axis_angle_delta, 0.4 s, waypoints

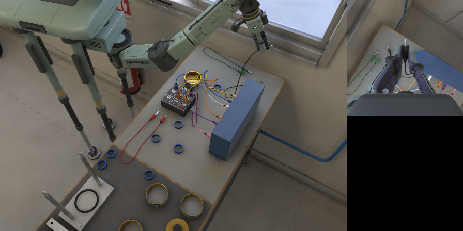R 853 36 1184, 46 -1 -89, 24 -96 14, 12. Base. Camera 808 -895 1963, -20 54 -82, 95 31 -3

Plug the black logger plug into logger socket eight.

position: -6.3 -6.1 4.4; rotation: 0.47 -0.67 -0.58 9.7; gripper: 0.0
base: 0.0 0.0 0.0
